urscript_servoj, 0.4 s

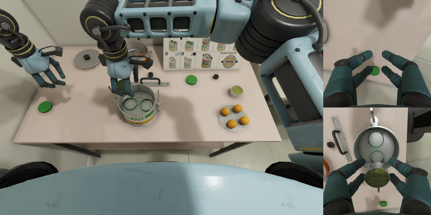R joints 102 -5 -95 81 -77 86 93, 392 114 197, -1 -1 -100, -99 14 0, 43, tips 19 -30 131, 19 30 131, -19 32 131, -19 -32 131. L joints 102 78 -104 103 -88 88 -137, 443 400 160, 0 0 -100, -95 -32 0, 17, tips 18 17 131, 19 -17 131, -19 -17 131, -19 17 131. Torso joints 675. Base. Head 0 63. Camera 117 3 575, 45 0 -89, 0 -100 0
servoj([1.7737, -0.0810, -1.6645, 1.4178, -1.3507, 1.5030, 1.6259]) # right
rq_move(156) # right
set_thumb([0.019, -0.030, 0.131]) # right
set_index([0.019, 0.030, 0.131]) # right
set_middle([-0.019, 0.032, 0.131]) # right
set_ring([-0.019, -0.032, 0.131]) # right
servoj([1.7841, 1.3680, -1.8106, 1.8050, -1.5405, 1.5276, -2.3880]) # left
rq_move(216) # left
set_thumb([0.018, 0.017, 0.131]) # left
set_index([0.019, -0.017, 0.131]) # left
set_middle([-0.019, -0.017, 0.131]) # left
set_ring([-0.019, 0.017, 0.131]) # left
set_torso([0.675])
set_base([0.000, 0.000, 0.0000])
set_head([0.0001, 1.0981])

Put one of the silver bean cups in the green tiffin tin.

servoj([1.6933, -0.1068, -1.7383, 1.4073, -1.4242, 1.4144, 1.5767]) # right
rq_move(155) # right
set_middle([-0.019, 0.007, 0.124]) # right
set_ring([-0.019, -0.007, 0.124]) # right
servoj([1.7840, 1.3689, -1.8106, 1.8055, -1.5400, 1.5272, -2.3886]) # left
rq_move(215) # left
set_ring([-0.019, 0.018, 0.131]) # left
set_base([0.000, 0.000, 0.0002])
set_head([-0.0014, 1.0955])
